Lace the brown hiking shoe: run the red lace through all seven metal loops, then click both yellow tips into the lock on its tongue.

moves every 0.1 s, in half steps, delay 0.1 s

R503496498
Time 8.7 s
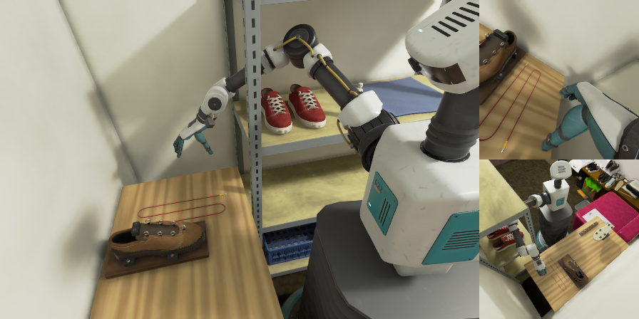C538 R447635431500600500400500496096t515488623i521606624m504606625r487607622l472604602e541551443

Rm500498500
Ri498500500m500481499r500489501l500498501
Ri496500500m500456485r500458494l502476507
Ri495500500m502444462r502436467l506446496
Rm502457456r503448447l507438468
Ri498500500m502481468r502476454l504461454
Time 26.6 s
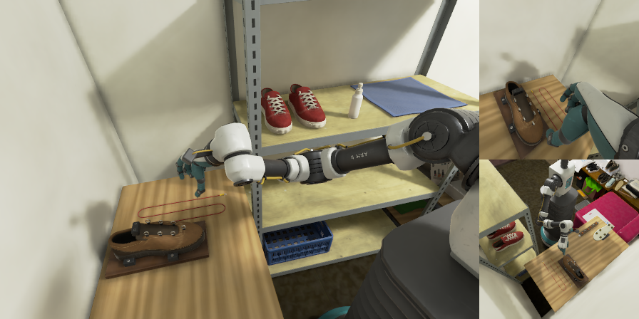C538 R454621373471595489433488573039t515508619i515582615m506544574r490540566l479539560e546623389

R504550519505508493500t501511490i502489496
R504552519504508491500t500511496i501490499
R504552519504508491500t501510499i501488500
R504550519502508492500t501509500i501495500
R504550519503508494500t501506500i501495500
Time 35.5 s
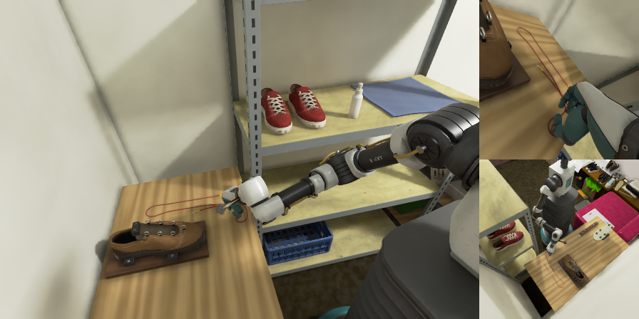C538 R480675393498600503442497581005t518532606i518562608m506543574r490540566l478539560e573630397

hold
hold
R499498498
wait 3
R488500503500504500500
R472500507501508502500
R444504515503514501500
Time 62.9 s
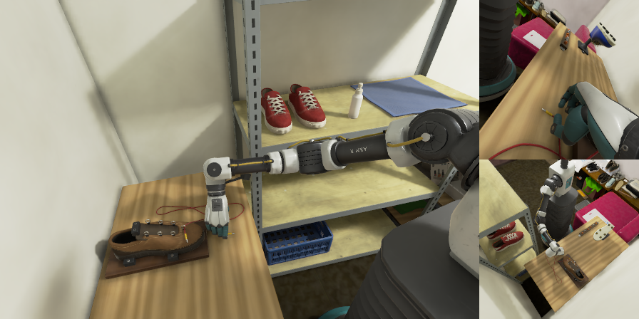C538 R474679375500600497506497400006t518532606i518562608m506544574r490541566l478539559e547618394

hold
hold
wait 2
R504496500
hold
R504496500
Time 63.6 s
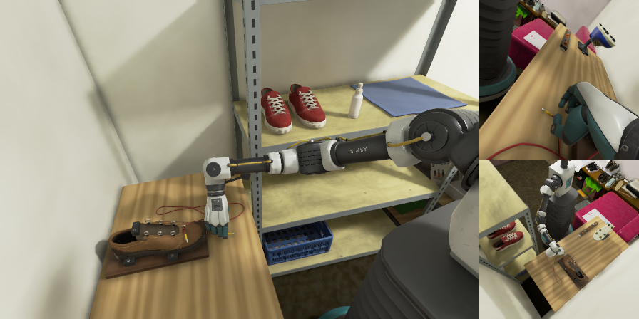C538 R474679375500600497506496400006t518532606i518562608m506544574r490541566l478539559e547618394

hold
hold
hold
R502504499
R503512501
R503522501
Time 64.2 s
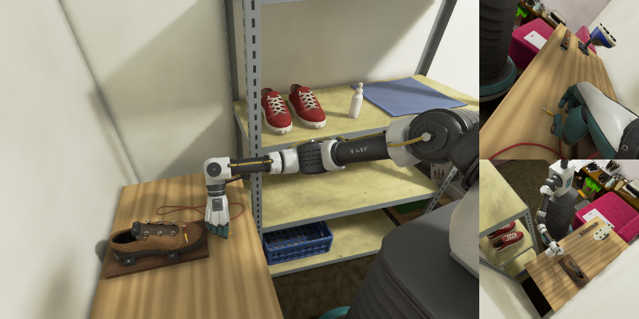C538 R474679375500600497506496400006t518532606i518562608m506544574r490541566l478539559e547618394

R502526503t499504501i500495500
R503524501
R502514499i501495500
R502506499t500502500i500494500
Rt500502500i500495500
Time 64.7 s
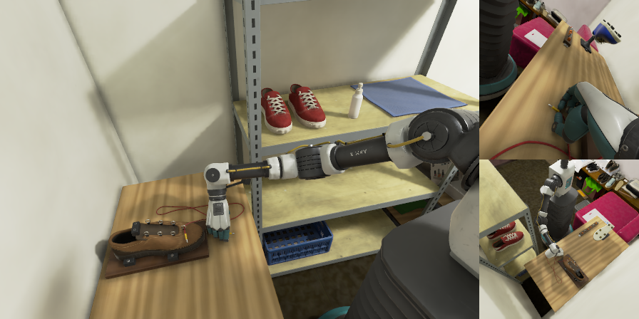C538 R474685376500600496506496400000t517536607i519557608m506544574r490541566l478539559e546620391

Ri500495500
Rt500499499i500498499
Rt501501498i501497498m500500498r500500498l501500498
Rt501502498i501497498m500500497r500500497
Rt501503499i501496499l501500497
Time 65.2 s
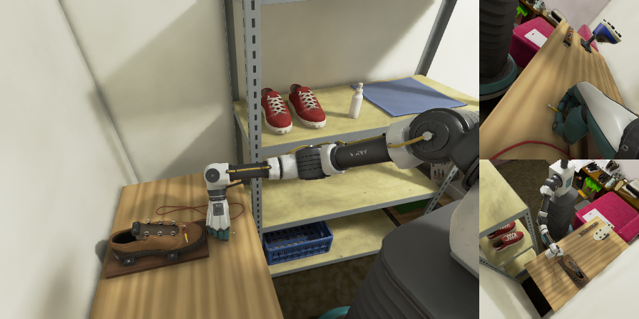C538 R474685376500600497506497400000t517536606i519553607m506543573r490541565l479539558e545621391

R503496498m500500497r500500497
R503492498m500500497r500500497l500500498
R502482499t500504498i500496498m500500497l500500498
R502468499m500500497r500500497l500501498
R502462499m500500497l500501498
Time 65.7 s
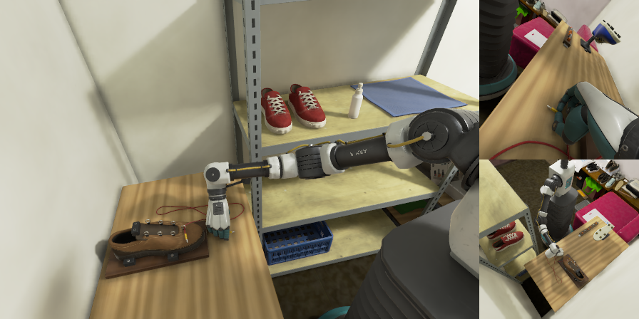C538 R474684376500600496506496400000t517537606i519552608m506544568r490540561l479539555e546620391

R503466501
R503478498m500501498r500501498l500501498
hold
hold
R502496499r500501499
